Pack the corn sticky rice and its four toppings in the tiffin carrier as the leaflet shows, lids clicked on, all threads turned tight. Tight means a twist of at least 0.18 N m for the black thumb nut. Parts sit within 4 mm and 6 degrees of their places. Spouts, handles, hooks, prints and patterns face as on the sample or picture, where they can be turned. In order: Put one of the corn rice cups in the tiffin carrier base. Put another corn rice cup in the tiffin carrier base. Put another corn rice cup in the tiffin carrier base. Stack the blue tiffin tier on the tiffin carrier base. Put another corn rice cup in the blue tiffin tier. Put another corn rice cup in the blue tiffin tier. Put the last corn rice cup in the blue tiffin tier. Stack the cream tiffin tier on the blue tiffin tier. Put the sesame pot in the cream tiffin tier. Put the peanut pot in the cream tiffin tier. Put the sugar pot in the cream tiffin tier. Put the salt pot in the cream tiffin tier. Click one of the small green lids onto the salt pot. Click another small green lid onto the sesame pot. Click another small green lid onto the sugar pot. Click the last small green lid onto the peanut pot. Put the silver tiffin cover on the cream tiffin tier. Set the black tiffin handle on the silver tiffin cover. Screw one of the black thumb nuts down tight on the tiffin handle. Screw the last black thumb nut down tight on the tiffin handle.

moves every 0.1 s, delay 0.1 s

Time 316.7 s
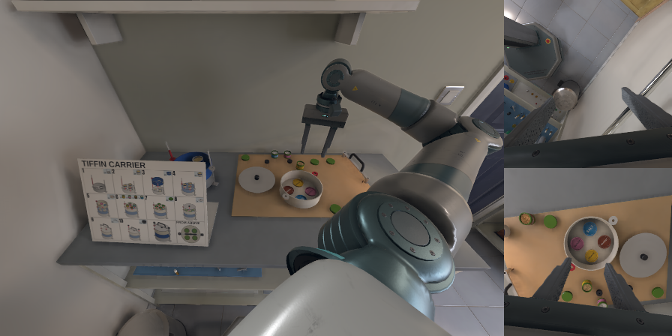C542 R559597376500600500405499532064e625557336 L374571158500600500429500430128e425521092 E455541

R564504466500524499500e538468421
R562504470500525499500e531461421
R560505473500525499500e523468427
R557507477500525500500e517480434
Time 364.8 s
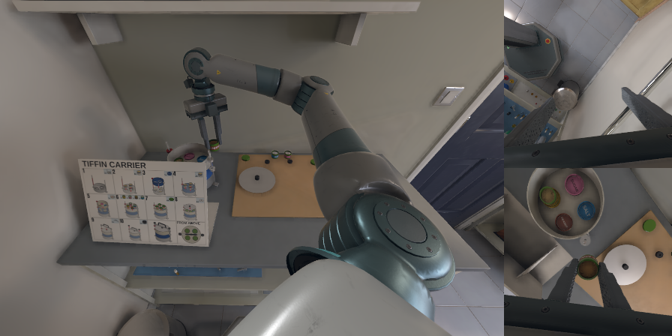C542 R460591385501600499579500561039e545545380 L375571158500600500429500430128e426521092 E455541

R434502505
R448519505
R464534504
R483537503
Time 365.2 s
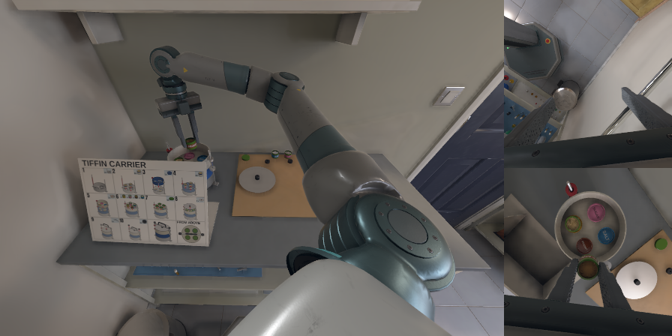C542 R439592386501600500579500561039e523542379 L375571157500600500429500430128e426521092 E455541

R494530501
R500517500
hold
hold
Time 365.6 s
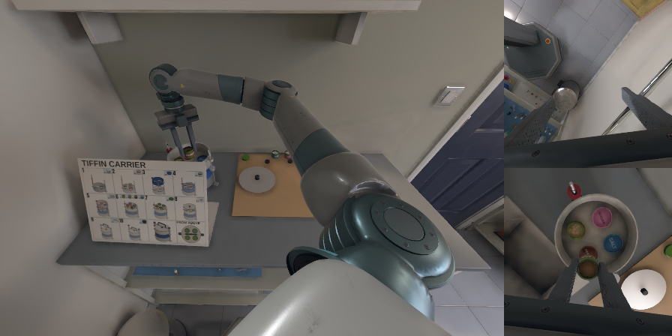C542 R436602386500600500579500561039e519547379 L375571157500600500429500430128e426521091 E455541

hold
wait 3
R502499500
R503499500
R504498500
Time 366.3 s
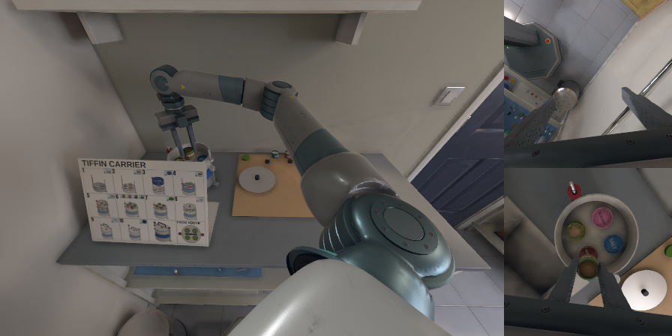C542 R436602387500600500579500561039e520547379 L375571157500600500429500430128e426521092 E455541

hold
hold
R502499499
hold
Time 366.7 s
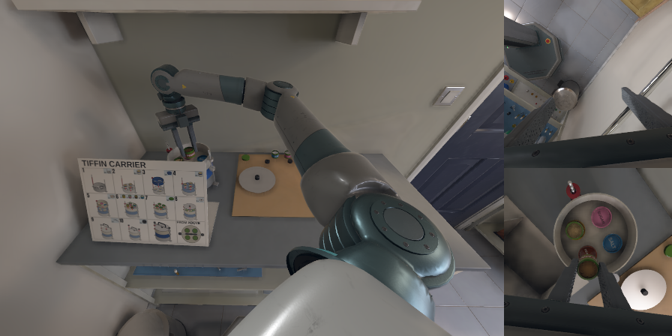C542 R437602387500600500579500561039e520547379 L375571157500600500429500430128e426521092 E455541

hold
R501505500
R501513500
R501526499
R502536499
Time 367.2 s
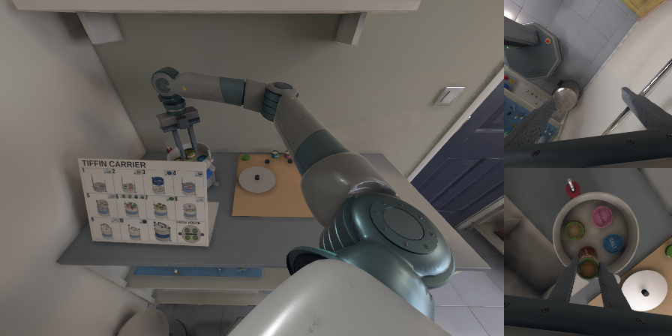C542 R436604387500600500579500561039e521548379 L375571157500600500429500430128e426521092 E455541

R502538499
R502534500
R501525500
R501518499
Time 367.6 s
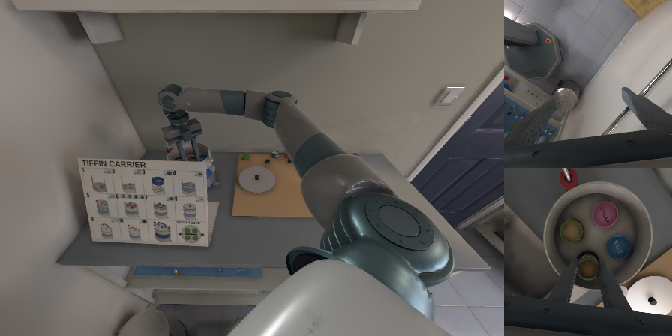C542 R437616386500600500579500561039e521554379 L375571157500600500429500430128e426521092 E455541

hold
R501504500500500500510
hold
hold
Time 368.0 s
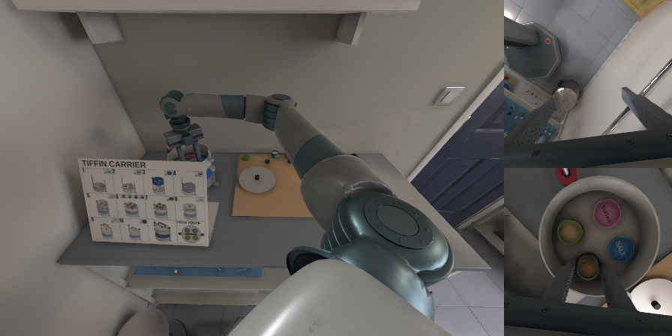C542 R436620386500600500579500561049e521557379 L375571157500600500429500430128e426521092 E455541

hold
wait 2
R502492499
R502484499
R501468500
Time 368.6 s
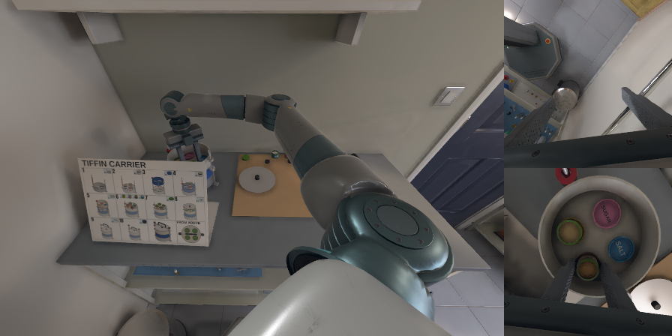C542 R437620386500600500579500561049e521557379 L375571157500600500429500430128e426521092 E455541

R502454500
R509442499500496500500
R518439497500492500500
R533448496501486500500e524474502
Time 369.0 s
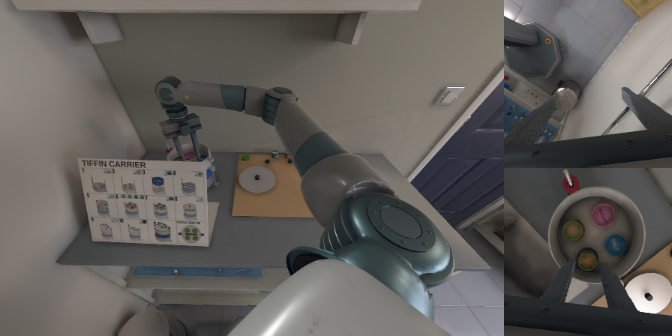C542 R437610386500600500579500561049e521551379 L375571157500600500429500430128e426521092 E455541

R545461494501481500500e536481503
R553475494502477499500e545489503
R556483494502475499505e550493501
R556487495502475499500e549499500
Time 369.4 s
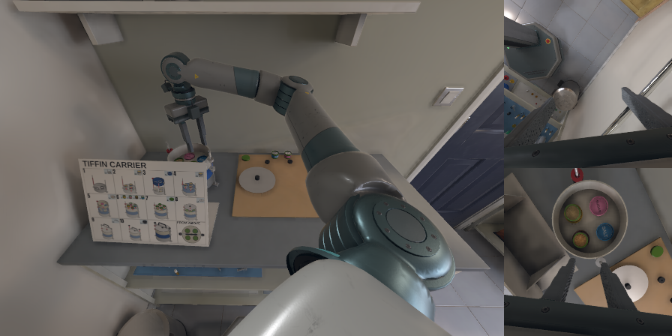C542 R449593385500600502565499576049e532544380 L375572157500600500429500430128e426521092 E455541

R555490496501475498500e550499498
R552493499501475498500e546502497
R551497503501475498500
R549502507501475498500
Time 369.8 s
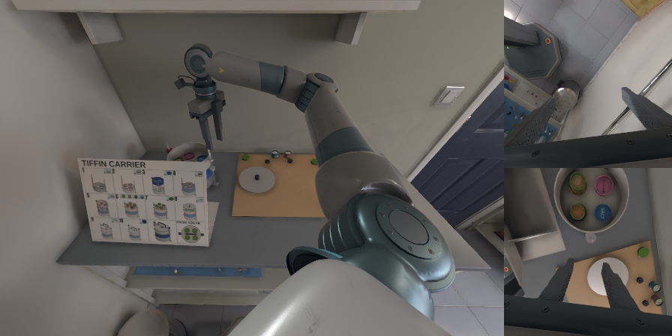C542 R467589384500600504540496591054e549543380 L375571158500600500429500430128e426521092 E455541

R548505511501475498500
R546508514502475498500
R544511517502475498500
R542514520502475498500
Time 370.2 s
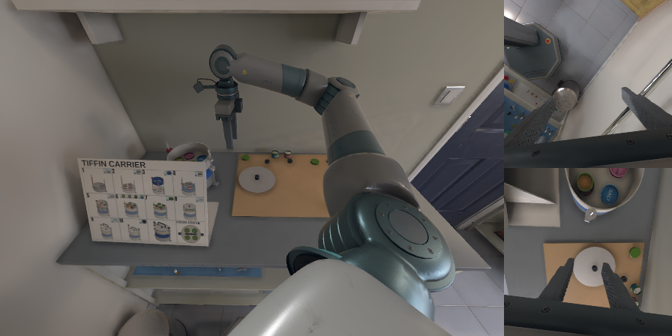C542 R482590387500600506513494599054e564545377 L375571158500600500429500430128e425521092 E455541

R540516524502475498500
R539519527502475497500
R538521529502475497500
R538523530502475497500
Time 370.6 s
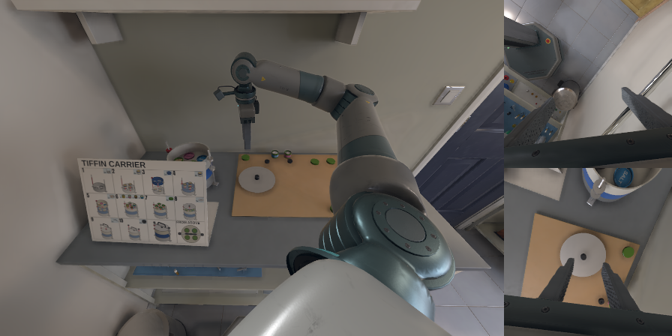C542 R496595394500600509484492598054e576549374 L374571158500600500429500430128e425521092 E455541

R537524531502475497500
R538524531502475497500
R537524532502475497500
R537524531502475497500
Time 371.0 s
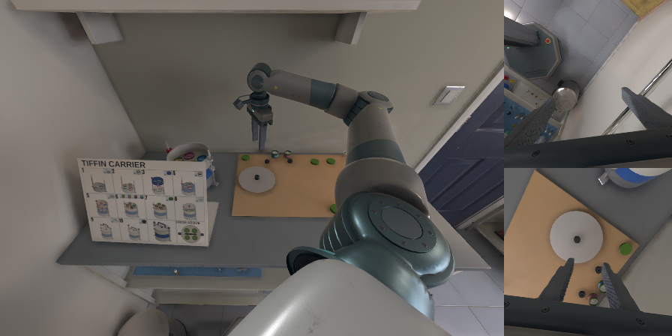C542 R508603405501599511456491589054e586552370 L374571158500600500429500430128e425521092 E455541

R537524532502475497500e521503488
R537524531502475497500
R537523532503475496500
R537524531503475496500
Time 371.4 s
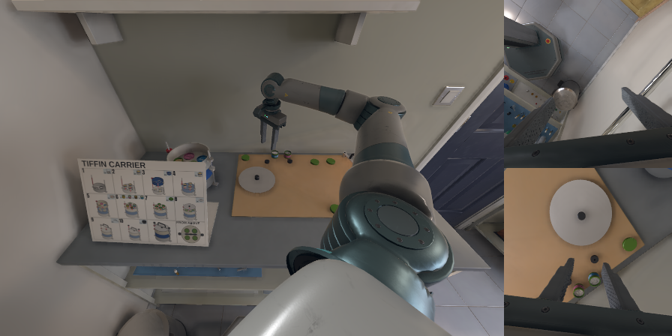C542 R520612415501599512432492573054e593555366 L374571158500600500429500430128e425521092 E455541

R537524531503475496500
R536524531502475496500
R536523531502476496500
R537523532502476496500
